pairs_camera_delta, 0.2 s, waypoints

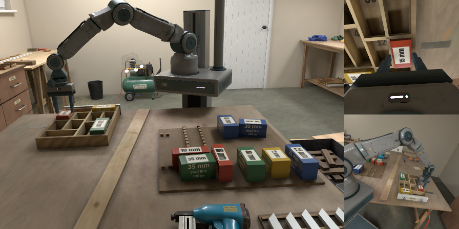R -493 -20 1315, 4 94 33, -100 5 -3, 58. Base. Camera 485, -3 -94 -34

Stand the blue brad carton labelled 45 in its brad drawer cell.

position x=+23 y=-22 z=-13 | base forward=+0 left=+0 turn_left=+0.0
